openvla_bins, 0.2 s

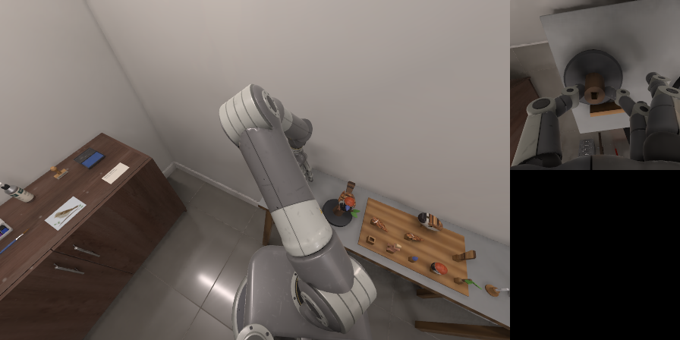R 176 14 973, 4 60 80, 78 49 -40, 31, tips 0 -28 175, 30 96 176, 0 26 178, -30 94 176. Base. Camera 1719, 0 -58 -82

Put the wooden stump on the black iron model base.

128 129 129 128 128 128 49 128 118 131 128 128 128 128 144 133 128 128 128 128 128 128
